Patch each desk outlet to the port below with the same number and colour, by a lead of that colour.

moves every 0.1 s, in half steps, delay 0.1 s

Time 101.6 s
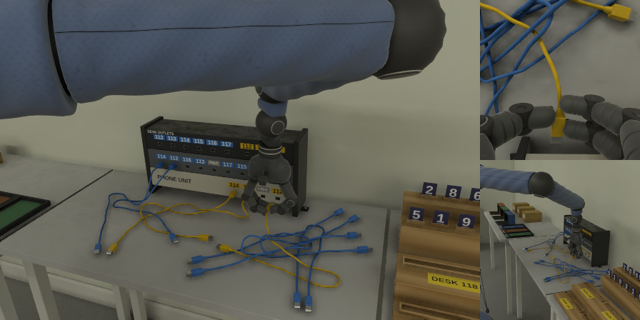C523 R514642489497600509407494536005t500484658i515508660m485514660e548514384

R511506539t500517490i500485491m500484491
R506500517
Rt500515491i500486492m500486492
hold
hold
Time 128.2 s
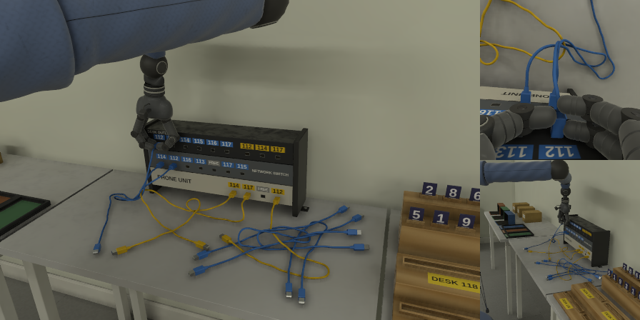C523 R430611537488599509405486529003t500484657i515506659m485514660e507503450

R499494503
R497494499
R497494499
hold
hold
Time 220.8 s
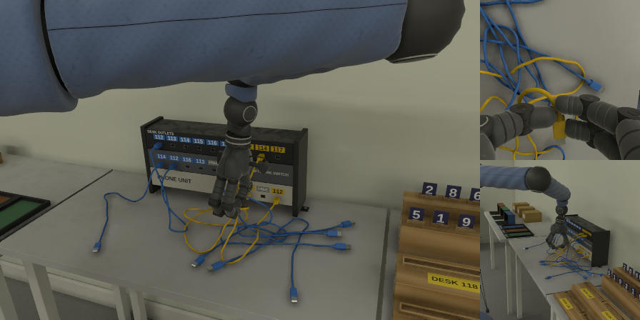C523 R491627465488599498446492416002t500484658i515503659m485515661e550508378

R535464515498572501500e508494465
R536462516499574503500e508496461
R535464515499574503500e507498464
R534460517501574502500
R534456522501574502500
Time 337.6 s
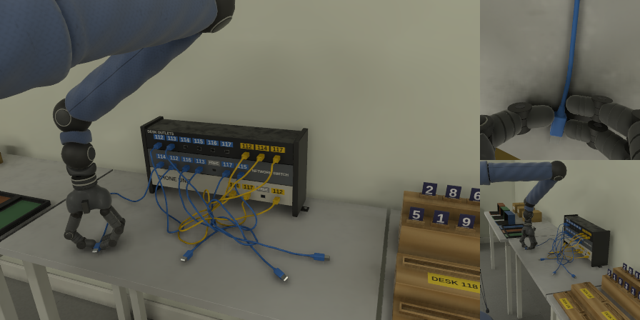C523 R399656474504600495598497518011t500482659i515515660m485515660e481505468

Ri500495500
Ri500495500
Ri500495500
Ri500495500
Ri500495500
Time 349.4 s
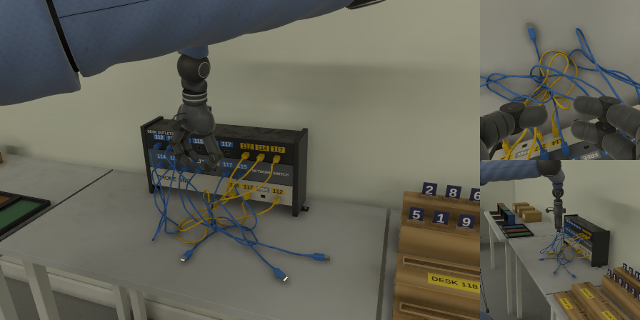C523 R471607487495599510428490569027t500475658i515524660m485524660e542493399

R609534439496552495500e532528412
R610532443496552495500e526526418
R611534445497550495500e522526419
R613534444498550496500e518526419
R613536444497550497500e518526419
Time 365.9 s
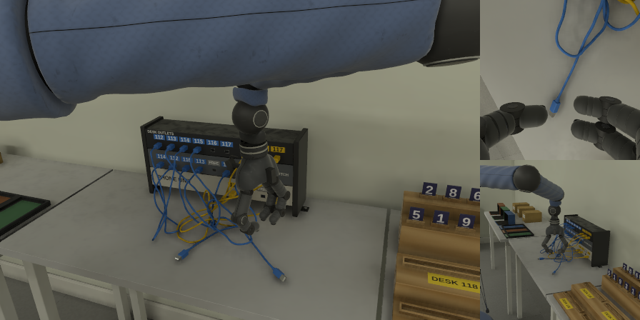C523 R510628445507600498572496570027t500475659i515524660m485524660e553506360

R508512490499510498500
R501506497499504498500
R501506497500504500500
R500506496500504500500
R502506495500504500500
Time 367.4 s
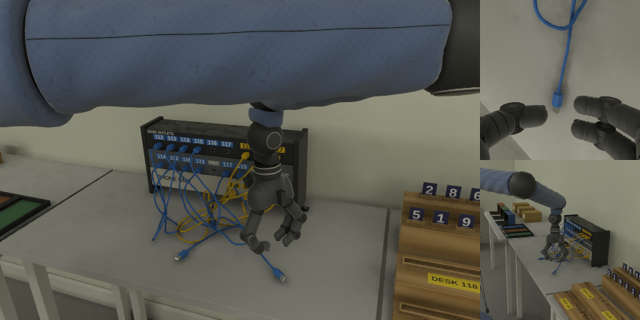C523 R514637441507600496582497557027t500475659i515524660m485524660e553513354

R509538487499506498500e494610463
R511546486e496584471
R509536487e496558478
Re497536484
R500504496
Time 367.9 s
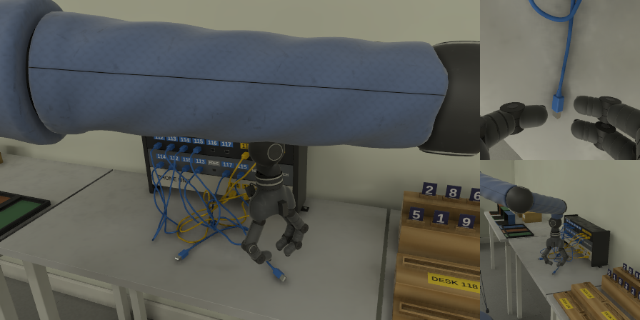C523 R515643440507600495584497554027t500475659i515524660m485524660e553528350

hold
hold
hold
R492508497507494490500t500505500i500495500m500494500
R487520495514486483500
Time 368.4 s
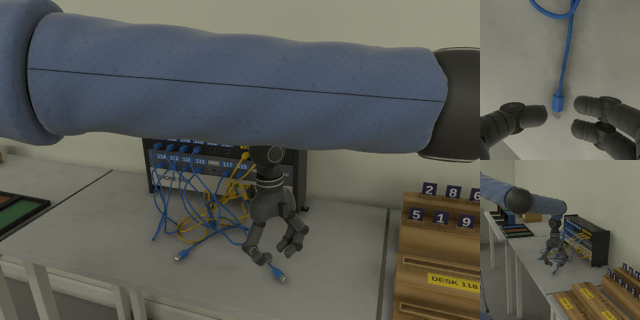C523 R515644440508600496584496555027t500475659i515524660m485524660e553530350

R485528491518482476500t500505500i500495500
R487528491520482476500t500503500i500495500m500496499
R488526492514488483500t500503500
R493522494509494491500t500503498i500497499m500495498
R497516499t500501500i500499500m500499500
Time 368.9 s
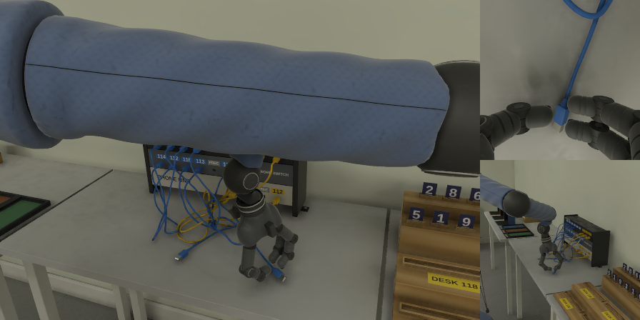C523 R513651439525596511573474563013t500481659i515517660m485517660e552533347

R499510498t500504498i500496499m500496499
R500504500t500500501i500500501m500502501
R503502501
R506502504t500498501
R506504504i500501500m500504503
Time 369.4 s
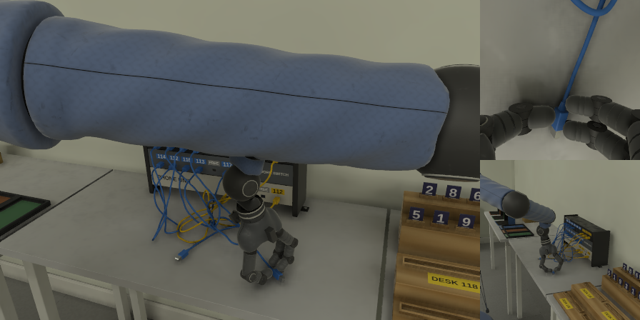C523 R514653439525596513573472563010t500483658i515516660m485515658e552534346

R506504504
R503500503m500501501
R505502502m500499500
R505504502500500500500m500499499
R503502503494500507500
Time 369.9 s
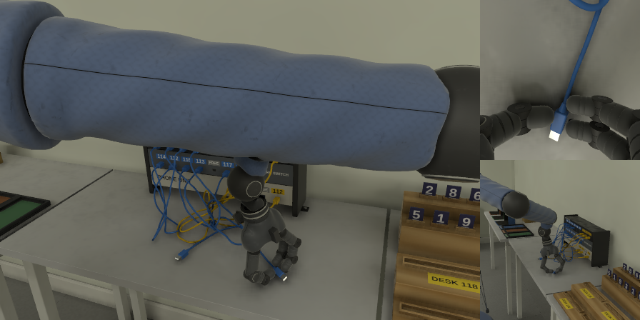C523 R515654440525596512573473563012t500482658i515516660m485517661e552534346

R503502503491500513500t500500501
R501502502489500514500
R500502500488500517500
R497504499486500517500
R497504499488500517500
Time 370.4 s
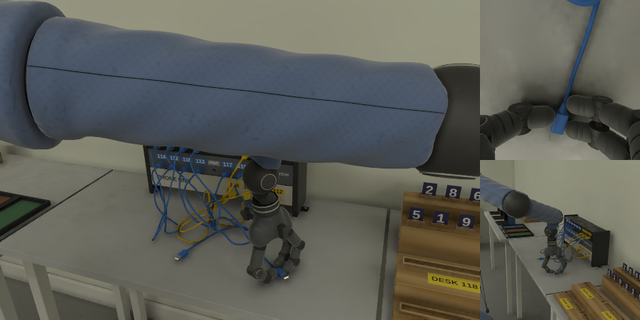C523 R516656440512599503575489565011t500483658i515516660m485517660e552534347

R496502500492500510500
Rt500498502i500501501
R497500497
hold
Rt500498502
R497502497
Rt500502501m500496500
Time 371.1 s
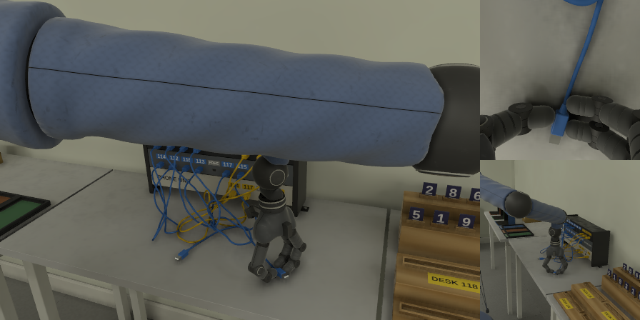C523 R516656440506600498575497566011t500483658i515516659m485517660e552534349

Rt500504501m500495500
Rt500499501m500499500
R497504499t500507496i500493497m500494496
Rt500514491i500487494m500487493
Rt500520487i500482491m500483490
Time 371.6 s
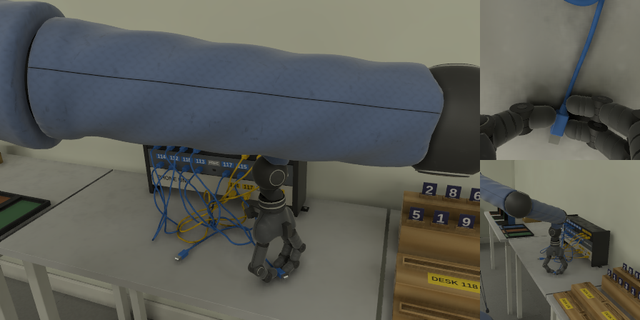C523 R516656440506600498575497566008t500485657i515515659m485515660e552534349

Ri500484492
hold
R497498497
R497490497500496500500
R497478497500494500500m500483491
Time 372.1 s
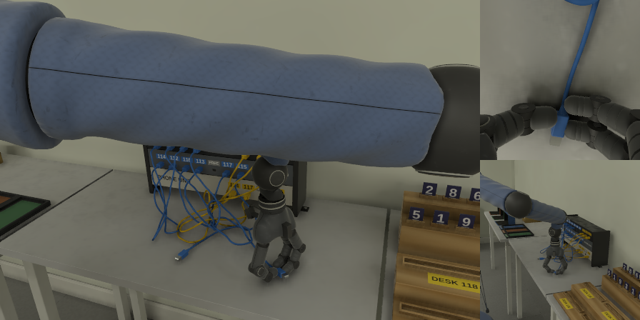C523 R516656440506600498575497566006t500486657i515514658m485515659e552534349

R496462502500490500500
R493452508500484500500e502482504
R491452513500484500500
R490458518500486500500
R492474510
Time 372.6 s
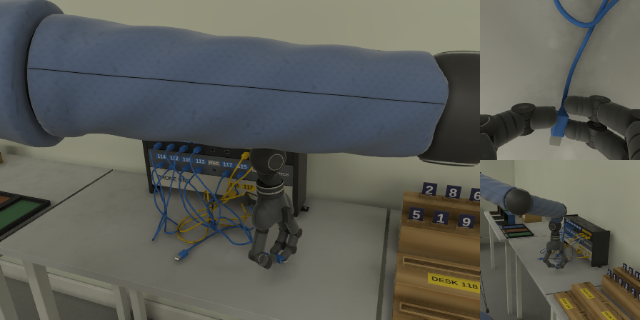C523 R515647442506600499568496573006t500486657i515514658m485515660e553530349

hold
hold
hold
R507522490499496498500
R512544483497494497500
R510552484497496497500
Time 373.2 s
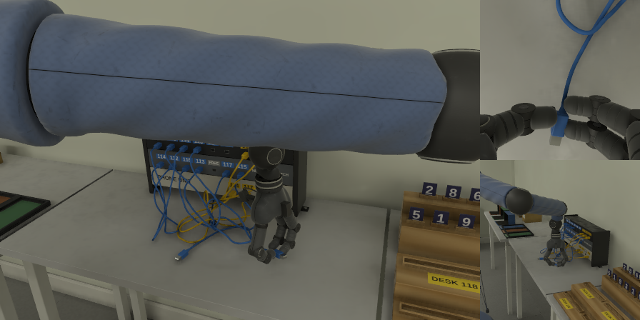C523 R514645443506600499566497575005t500486657i515513658m485515660e552531350

R503542492
R498522496
Rt500519488i500485493
Rt500513492i500489495m500488493
R499498498t500502498i500499500m500497498
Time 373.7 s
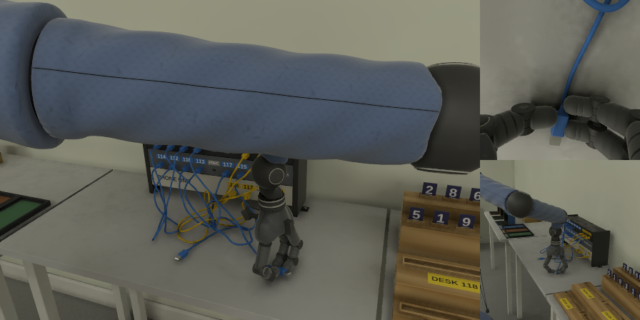C523 R516656441507600497563497577005t500486657i515513658m485515660e552534351

Rt500495501i500505502m500503500
Rt500493501i500506502m500504500
Rt500494501i500507502m500504500
hold
Rt500499500m500501500
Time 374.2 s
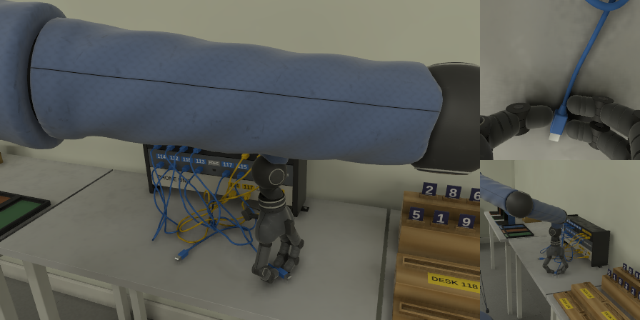C523 R516656441507600497564497577016t500480658i515517659m485518660e552534351

R498496501500502500500t500501500
R497498503500512500500i500502501
R497498503500520500500i500501501
R496498502499516498500i500500501
hold
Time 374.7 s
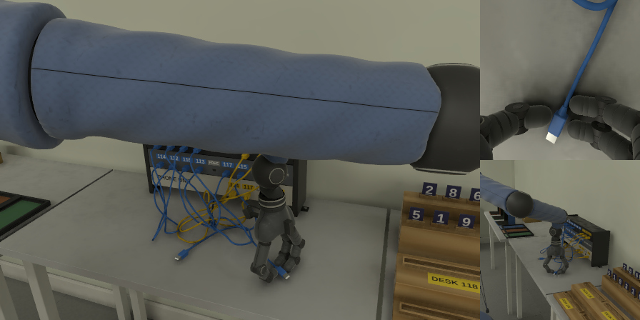C523 R516656441507600497569497572018t500480658i515520660m485520660e552534351

Ri500500501
hold
R497498499502500499500
R498498501505508496500
R500496500507518490500i500500501
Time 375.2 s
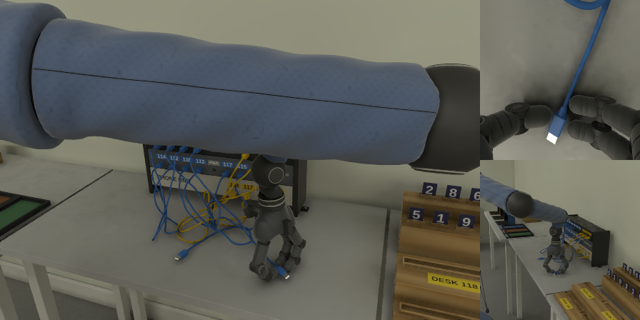C523 R516656441508600497571497570017t500480658i515519660m485520660e552534352

R500496500508522488500
R500496500506520489500
R500498500504512494500
R497500499i500500499
R497500499t500499501
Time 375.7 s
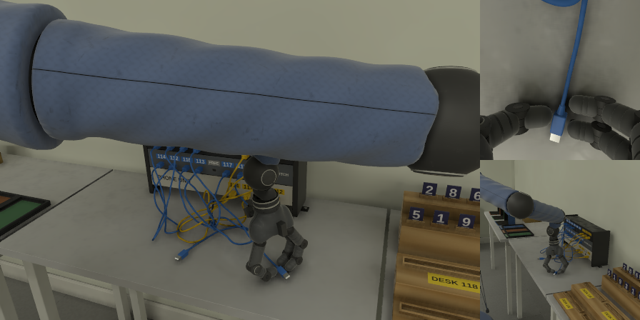C523 R517655442515599500581487558017t500480658i515519661m485520660e552535352

hold
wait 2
R497502499t500502501i500496500m500496500
Rt500504501i500495500m500495500
Rm500495500
Rt500498501i500495500m500499500
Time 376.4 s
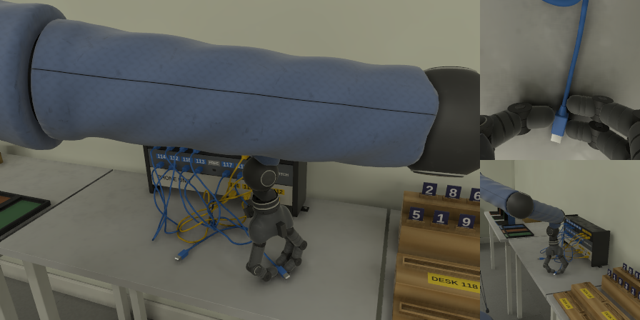C523 R517656442515599500581487558011t500483658i515516660m485517661e552535352

Ri500495500m500500499
Ri500494500
Ri500494499
Ri500495500
R497502499499500498500t500502500i500497499m500497499
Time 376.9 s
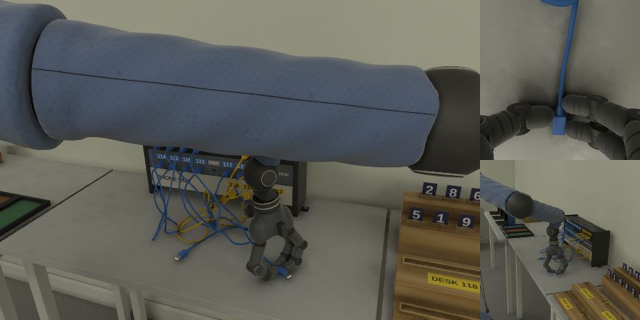C523 R517656442515599501581487557010t500482657i515511660m485517660e552535352

Rt500511495i500492495m500490495
Rt500518490i500486491m500484491
Rt500520488i500483489m500482490
Rt500519489i500483490
hold
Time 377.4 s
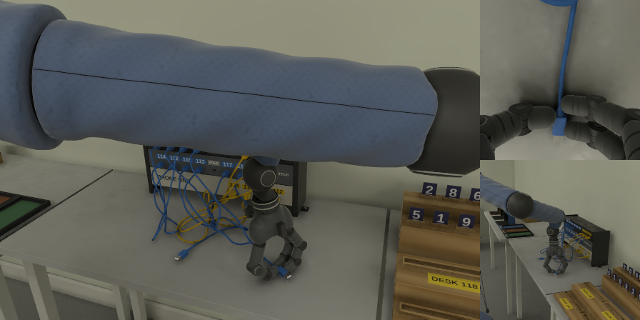C523 R517656442516599500581487557006t500484657i515510659m485515659e552535352

R499498498t500519489
R499490498500498500500e502490495
R497478499502494499500
R495462503502488499500
R492452506500484500500
R491450513500484500500
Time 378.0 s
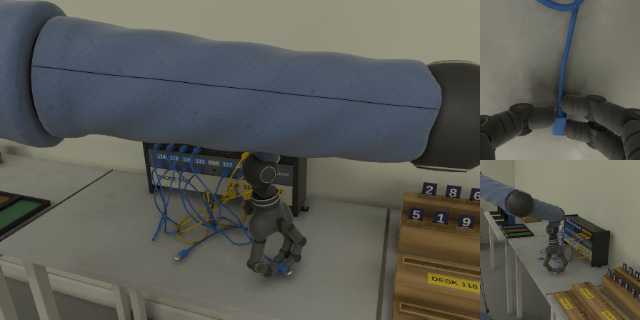C523 R517652442516599502578487561006t500484657i515510659m485515659e552533351

R490458516500486500500
R492474512
hold
hold
hold
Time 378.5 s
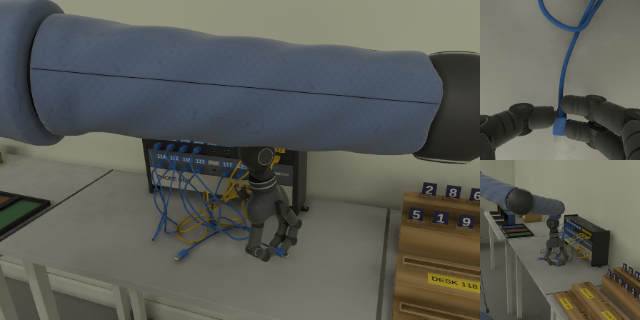C523 R515644445515599503572487568006t500484657i515510659m485515659e552531352

R490476502500492500500e502482504
R482452508500484500500e502472508
R474428516500474500500e503470505
R471420518498466501500t500518489i500484491m500483491e503474503
R471416518499458503500t500515491i500486492m500486493e502474499
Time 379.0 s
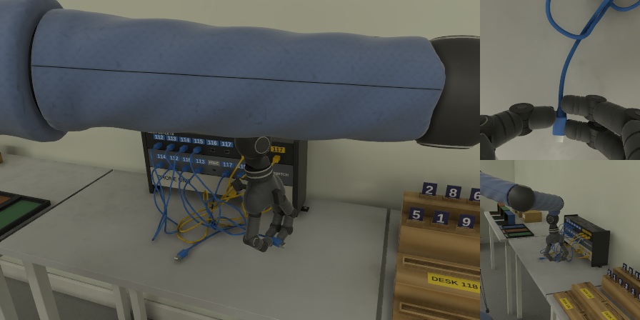C523 R513636447515599505565486575006t500484657i515510659m485515659e553526353

R469416519501454502500t500517490i500484491m500484492e503466497
R455434527501448502500t500519488i500483490m500482491e500468515
R437462540499444503500t500520488m500482490e497486541
R424484550499440503500i500482490e494484560
R420496550499438503500e494466564
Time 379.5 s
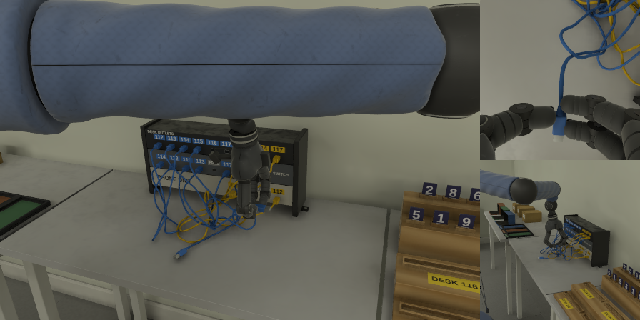C523 R504619453511599511531487594006t500484657i515510660m485515660e553519358

R421498547500438504500
R421494547500438504500
R423498548500438504500
R425498552499438503500
R427498556499438503500
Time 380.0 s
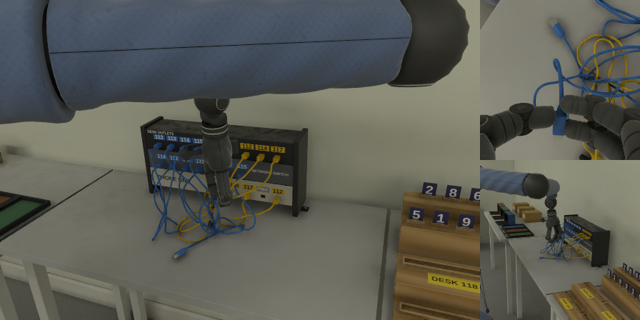C523 R482618468501599513470488595006t500484657i515509660m485515660e550516377

R429496561499440503500
R436488567499442503500
R444474574499442503500
R465458578501446502500
R486444579501450502500
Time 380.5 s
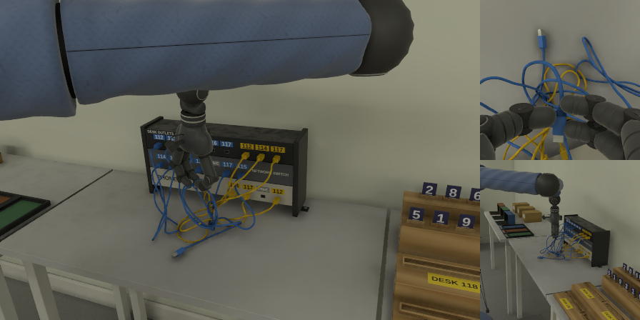C523 R465616485493599509425489565006t500484658i515509660m485515660e543516399

R507450578501458502500
R521470580500466500500e467386553
R526494576500480500500e464390552
R533506577e467432548
R527512563500496500500e478488534
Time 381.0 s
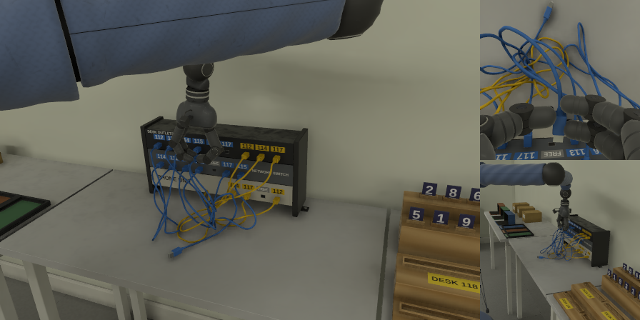C523 R466608505489599505408488536006t500484658i515509660m485515660e535501414

R515512537e489512520
R508502518
R502498504t500518489i500484491m500483492
R497498499t500515491i500487492m500486493
Rt500515492i500487493
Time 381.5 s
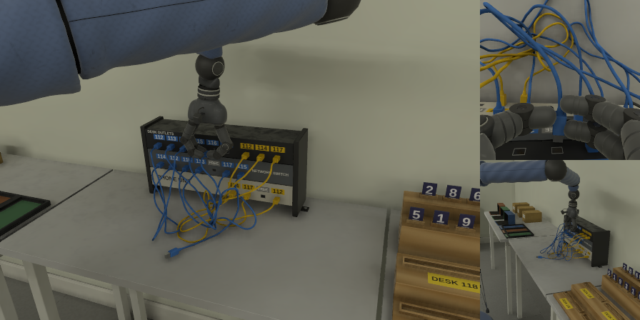C523 R471610515488599504407488535005t500484658i515509660m485515660e532499419

hold
hold
hold
hold
hold
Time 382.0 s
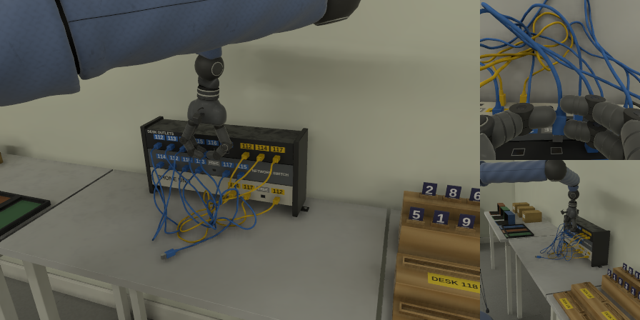C523 R470610515489599505407488535006t500484658i515509660m485515660e532499419

hold
hold
hold
hold
hold
